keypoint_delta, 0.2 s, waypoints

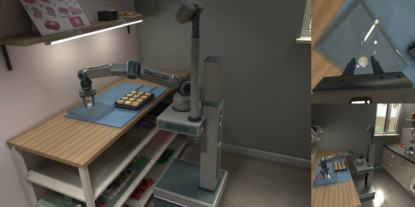R -505 711 1644, -1 100 0, 93 1 37, 46. Base. Camera 781, -2 40 91, 100 6 0

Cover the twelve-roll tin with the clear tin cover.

R500505500 B500500500
